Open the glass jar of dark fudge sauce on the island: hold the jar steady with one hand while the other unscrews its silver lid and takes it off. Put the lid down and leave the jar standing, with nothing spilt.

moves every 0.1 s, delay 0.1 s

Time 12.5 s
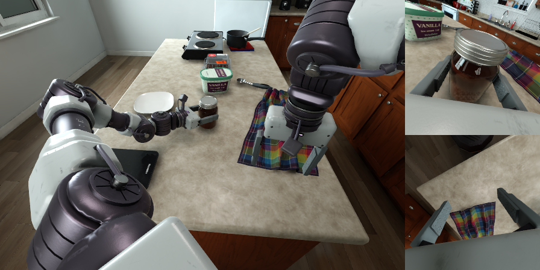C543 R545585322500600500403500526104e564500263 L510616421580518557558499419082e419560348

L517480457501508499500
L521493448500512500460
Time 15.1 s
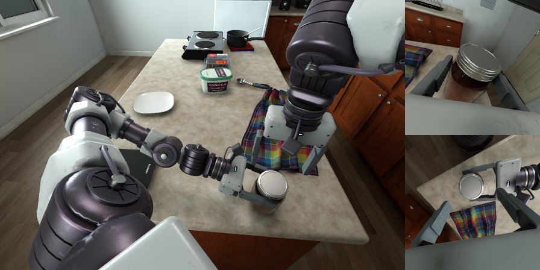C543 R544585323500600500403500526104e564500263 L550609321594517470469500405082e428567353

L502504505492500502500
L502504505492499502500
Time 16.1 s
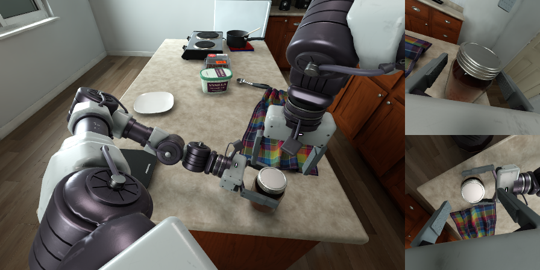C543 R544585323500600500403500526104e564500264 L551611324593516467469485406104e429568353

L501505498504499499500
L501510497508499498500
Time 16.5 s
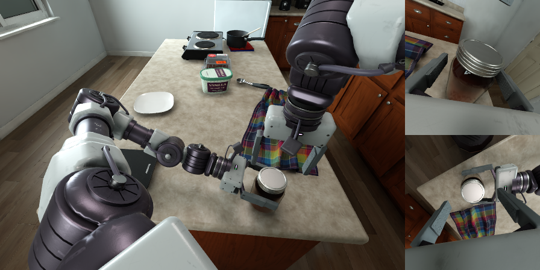C543 R544585323500600500403500526104e564500264 L551613324593517469470491405104e430569353

L501508498506500499500
hold
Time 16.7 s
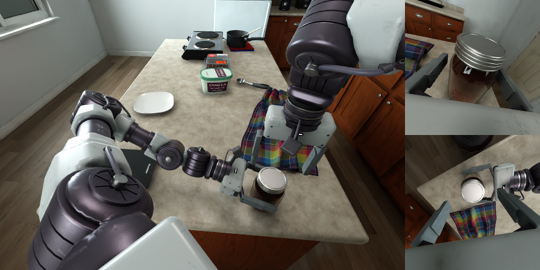C543 R544585323500600500403500526104e564500264 L551615324594517470470498405104e430570354

hold
hold
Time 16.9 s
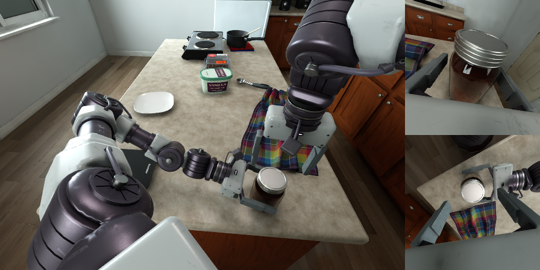C543 R544585323500600500403500526104e564500264 L552616324594518470470500405104e431571354

hold
R502505502500500500488 L500499498
R505512506e502516511 L501499497501500499460
R505525506e506524514 L501499498501500499460
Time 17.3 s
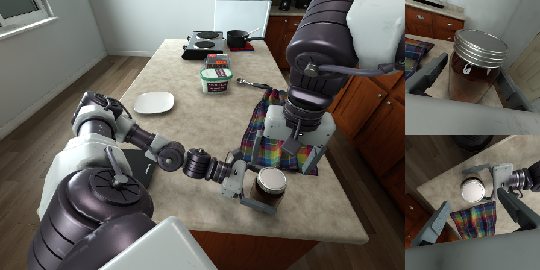C543 R545586323500600500403500526103e564501264 L552616324594518470470500405104e431571354

R503535503e509526513 L501500499500500500460
R501536499e508523510 L500500498500500500460
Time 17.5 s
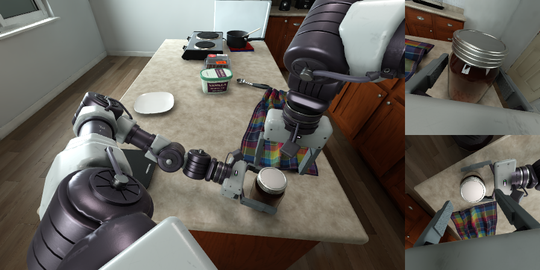C543 R546590325500600500403500526092e566505267 L552616323594517470470501405097e431571354

R500530498e506519508 L500499498500500500460
R499522498e504515506 L500499498500500500460
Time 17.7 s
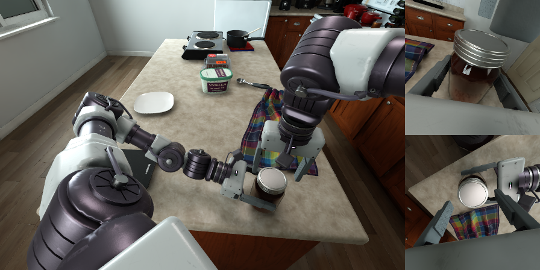C543 R546598325500600500403500526092e567510268 L552617323594517470470500405083e431571353

R499516498500500501460e502512505 L500499498500500500490
R499509498500500501460 L500499498500500500490
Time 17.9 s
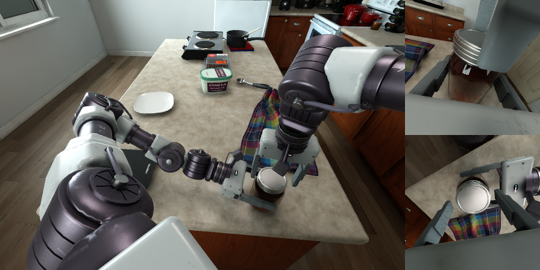C543 R546603325500600500403500526092e568513270 L552617323594517470470500405082e431571354

R500503498500500500460 L500499498500500500490
R500500498501500500460
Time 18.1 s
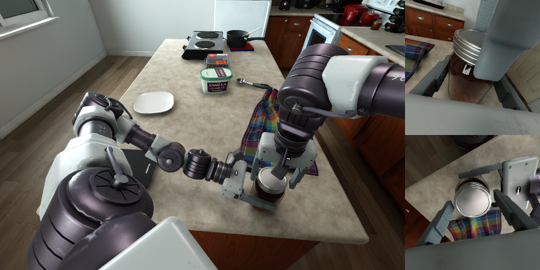C543 R546605325499600500403499526084e569514270 L552616323594517470470500405082e431571354

R500499498501500500460
R500499498500500500490
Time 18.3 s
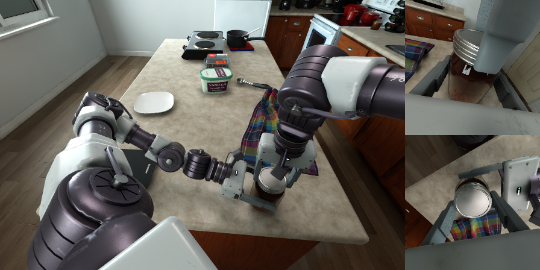C543 R546606325500600500403500526073e569514270 L552616323594517470470500405082e431571353

R500499498500500500490
R500499498500500500490
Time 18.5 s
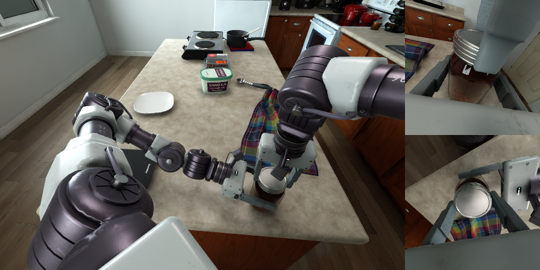C543 R546606325500600500403500525072e569514270 L552616323594517470470500405082e431571354

hold
hold
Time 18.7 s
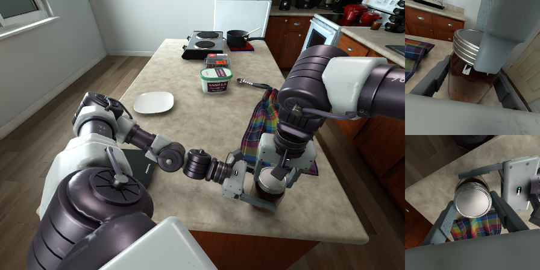C543 R546606325500600500403500525072e569514270 L552616323594517470470500405082e431571354

hold
R500498498500492500500
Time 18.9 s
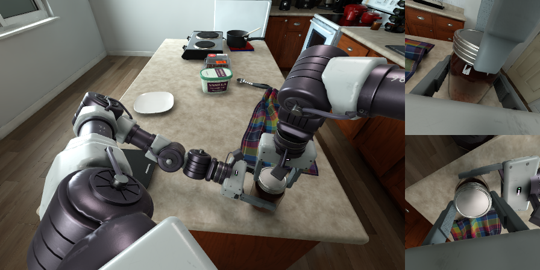C543 R546606325500600500403500525072e569514270 L552616323594517470470500405082e431571354

R500496498500481500500
R500496498500463500500 L499499497
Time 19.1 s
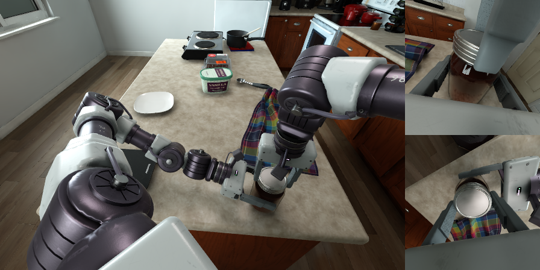C543 R546606325500600500403500524072e569514270 L552616324594517472471500404082e431571353

R499496497500445500500
R499496497501436500500
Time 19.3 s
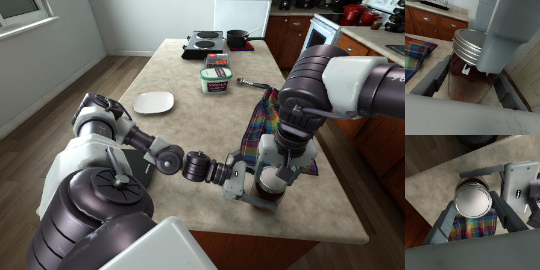C543 R546605325499600500400499507072e568513270 L552616324595517475475500403082e430572353

R499497497501436500500e494493499
R500497498501439500500e497499501
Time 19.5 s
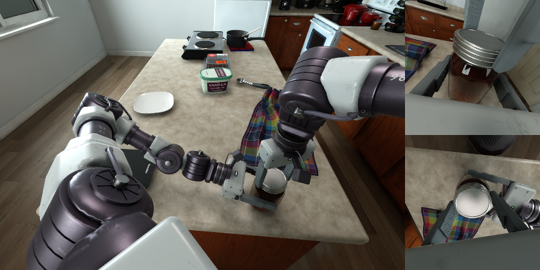C543 R546605325499600500407499463072e567511269 L552616323594517472471500404082e431571353

R500497499501441500500e498501502
R500497498500441500500e498502502
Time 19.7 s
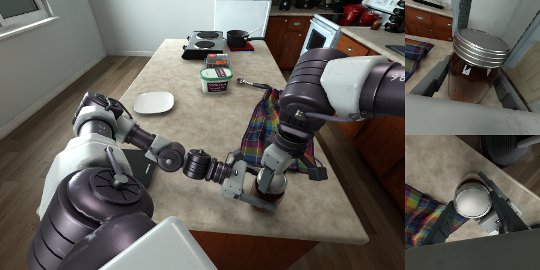C543 R546606325500600500430500428072e567510269 L552616323594517470470500405082e431571353

R500497498500442500500e499502501
R499497498501442500500
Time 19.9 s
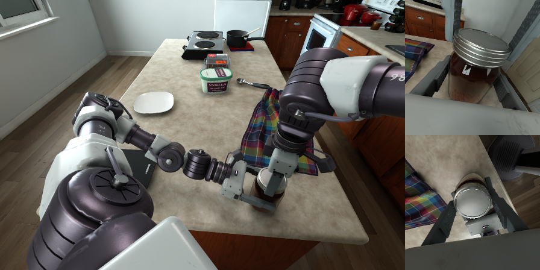C543 R546606325500600500465500406072e566510269 L552617323594517470470500405082e431571353

R499497498500441500500e497500501
R499497498500440500500e499503502
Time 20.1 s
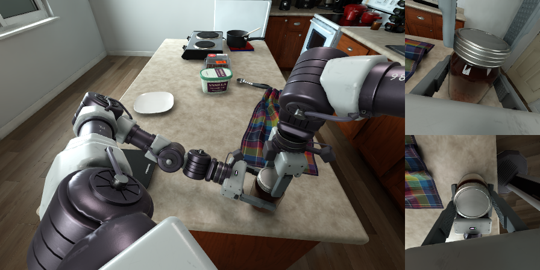C543 R546605325500600500505500400072e566510269 L552616323594517470470500405082e431571353

R500498498500441500500
R500498498500441500500e498500500
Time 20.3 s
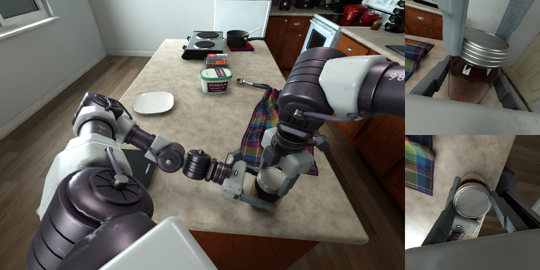C543 R546605325500600500545500411072e566511269 L552616323594517470470500405082e431571353

R500498497500442500500e500503501
R500498498500442500500e500503502
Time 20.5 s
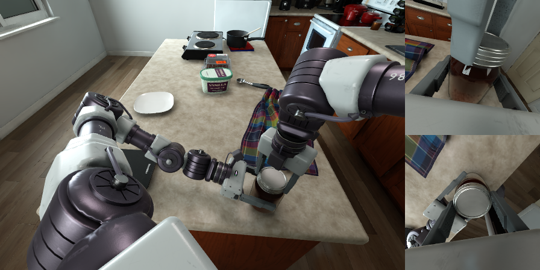C543 R546605325500600500577500436072e566510269 L552616323594517470470500405082e431571353

R500498498500442500500e499501501
R500498497500441500500e498501501
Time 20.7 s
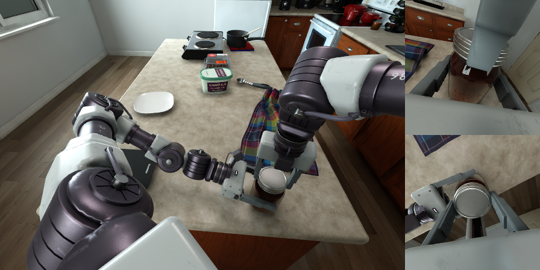C543 R546605325500600500596500472072e567510269 L552616323594517470470500405082e431571353

R500498497500440500500e498502502
R500498497500441500500e499502502
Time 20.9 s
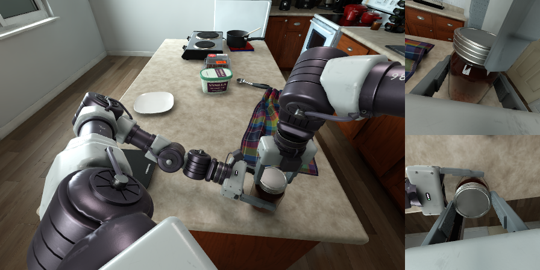C543 R546605325500600500599500513072e567510269 L552616323594517470470501405082e431571353

R500499497500441500500e498502502
R500499497500441500500e497501502
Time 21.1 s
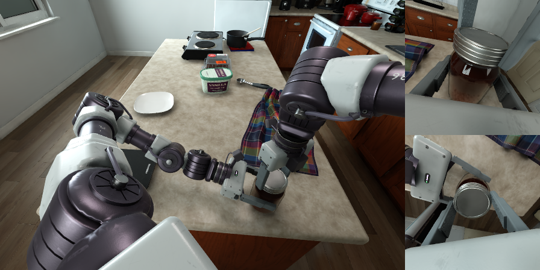C543 R546605325500600500586500551072e567510269 L552617323594517470470500405082e431571353

R500499498500441500500e497502502
R501499498500441500500e497501502
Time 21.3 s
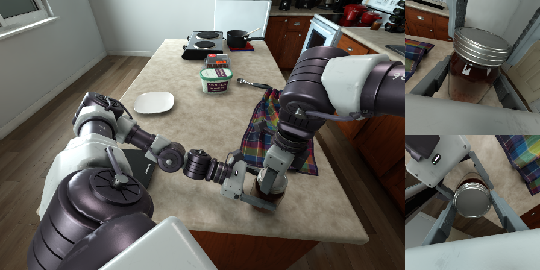C543 R546605325500600500558500581072e567510269 L552616323594517470470501405082e431571354

R501498498500443500500e497500501
R500492498500456500500
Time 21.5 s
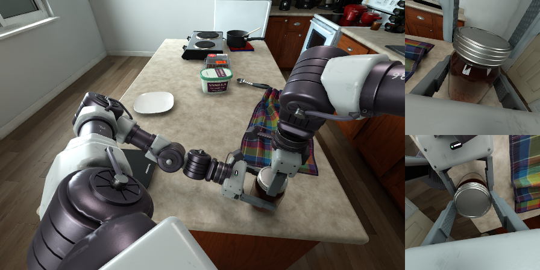C543 R546605325500600500520500598072e567510269 L552616323594517470470500405082e431571354

R500487498500471500500e497497499
R500489498500486500500e499500501
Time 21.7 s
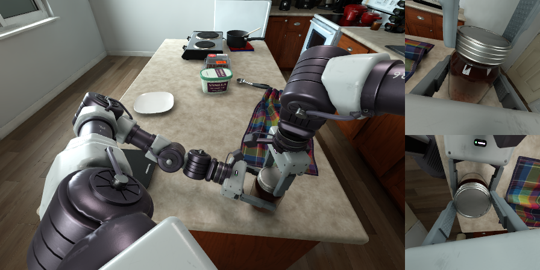C543 R546604325499600500487500599072e566509269 L552616323594517470470500405082e431571354

R500496498500495500500e500503502
R500499498
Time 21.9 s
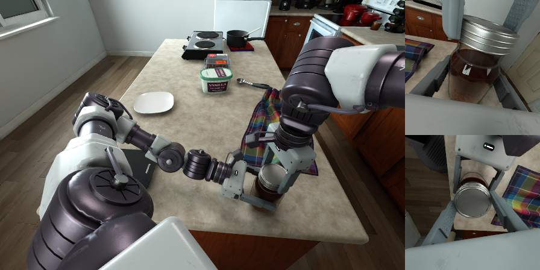C543 R546602325499600500475500597072e567509268 L552616323594517470470500405082e431571354

hold
hold
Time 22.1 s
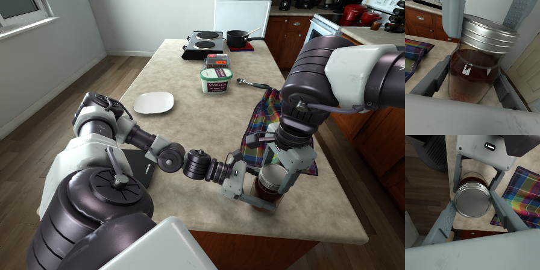C543 R546602325499600500474500597072e566509268 L552617323594517470470500405082e431571354

hold
R501492498
R505485498
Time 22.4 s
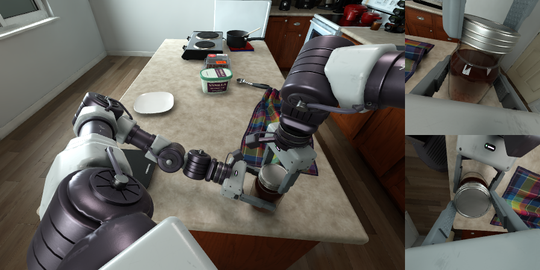C543 R546602325499600500474500597072e566509268 L552617323594517470470500405082e431571354

R521484499
R538490499
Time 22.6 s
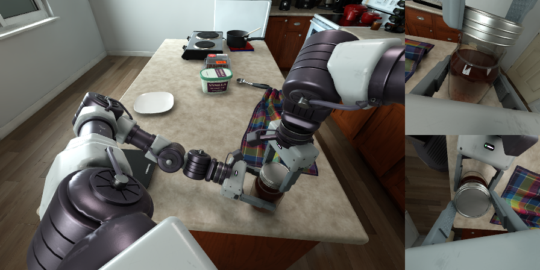C543 R547599325500600500474500597072e566507267 L552617323594517470470500405082e431571354

R551496500
R554500500
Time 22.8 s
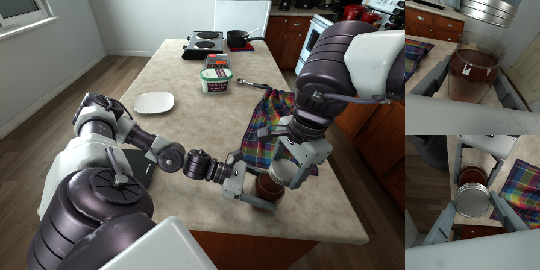C543 R554597325500600500474500597072e569506266 L552617323594517470470500405082e431571354

R555503500
R552506500
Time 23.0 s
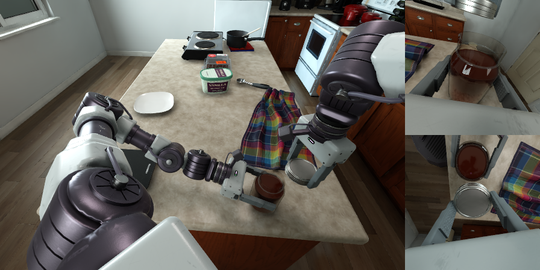C543 R565597326499600500474500597072e572507264 L552617323594517470470500405082e431571354

R546517499
R539529499
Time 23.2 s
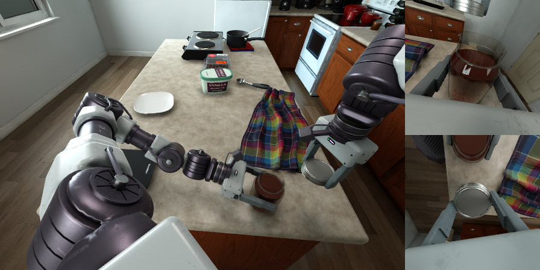C543 R575598326499600500474500597072e575508264 L552617323594517470470500405082e431571354

R525542499
R512549499 L500498498
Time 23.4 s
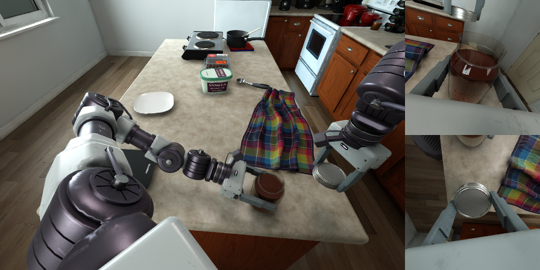C543 R584604326499600499474500597072e579512264 L552617323594517470470500405082e431571354

R503551498 L500495498
R500545498 L500491498
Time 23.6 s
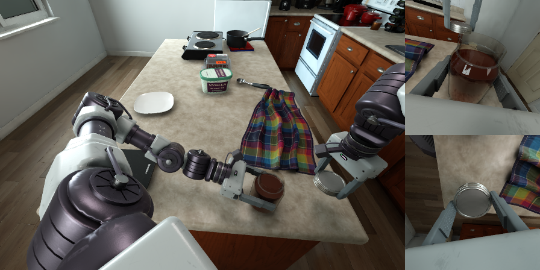C543 R587614326499600499474500597072e581519266 L552617323594517470470500405082e430571354

R498536498 L500484498
R498526498 L500480499
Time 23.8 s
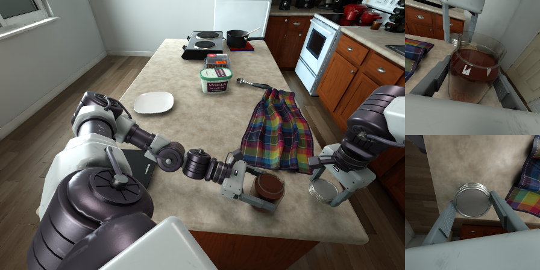C543 R587623326499600499474500597072e582525267 L551616323594518470470500405082e430571353

R499518498 L499480498
R500513498 L499484498
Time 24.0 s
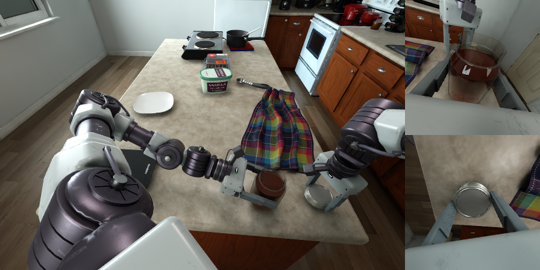C543 R587629326499600500474500597072e583529268 L551613323594518470470500405082e429569353

R500507498
L500496499
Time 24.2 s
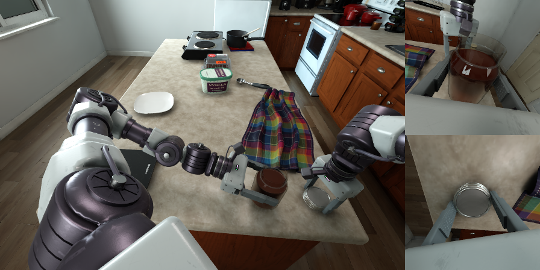C543 R587633326499600500474500597072e583531269 L551609323594518470470500405082e428567353

hold
hold
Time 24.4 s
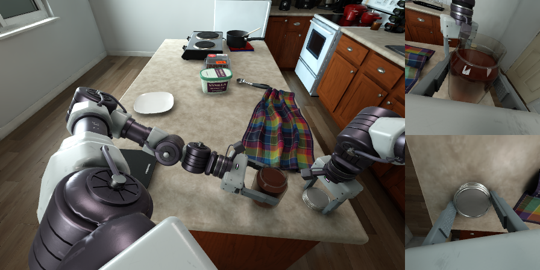C543 R587633326499600500474500597072e584531269 L551609323594518470470500405082e428567353

hold
R499500498500500500516 L498498504
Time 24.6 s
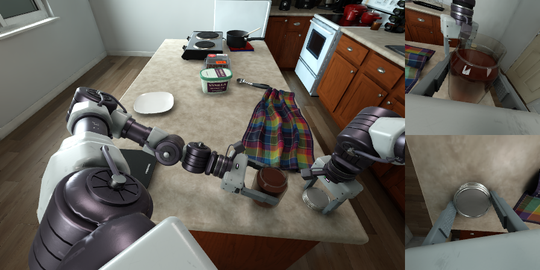C543 R587633326499600500474500597072e584531269 L552609323594517470470500405082e428567353

L494498512
R499499498 L488497526500498499500
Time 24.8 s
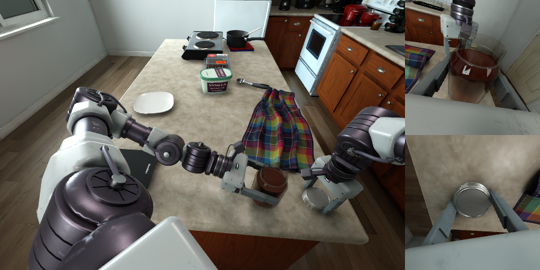C543 R587633326499600500474500597072e584531269 L551609324594517470470500405082e428567353

R500496498 L483497537500494499500
R499491499 L479498547500490500500
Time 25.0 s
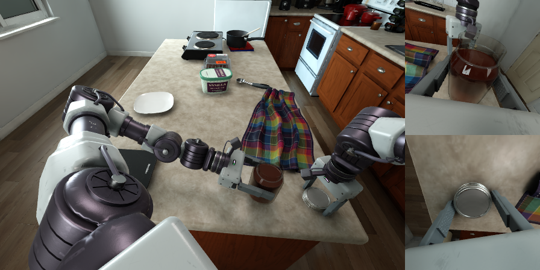C543 R587633326499600500474500597083e583531269 L549609329594517471470500404082e426565352

R499482499 L478498552500487500500
R500467498 L478497553500485499500
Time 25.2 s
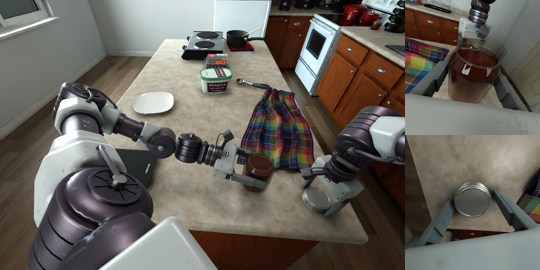C543 R587632326499600500474500597088e583530269 L545609338596517477477500403082e422562351

R500455497 L478497552501483499500
R500449497 L478498550501482500500
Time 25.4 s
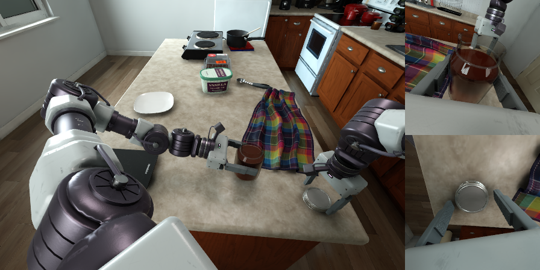C543 R587626326499600500474500597088e583526267 L541609349598517487486500401082e419559348

R499450497 L479498549500482500500
R500460497 L479498548500482500500
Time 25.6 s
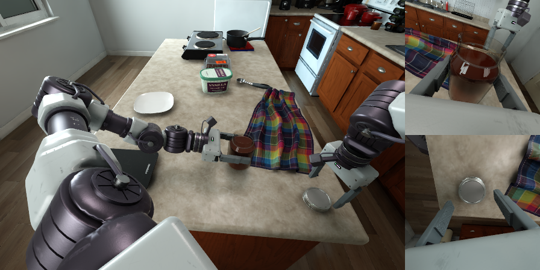C543 R587616326499600500474500597088e582520266 L536609360599517499499500400082e417557347

R500474498 L480497547500482499500
R500487498 L480497547500482499500
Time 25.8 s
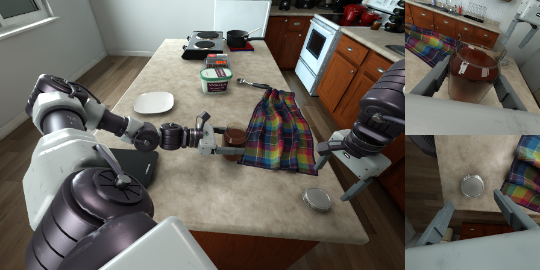C543 R587607326499600500474500597088e580514264 L532609370598517511511500401082e416556346

L479498548500482500500
L478497550500482500500
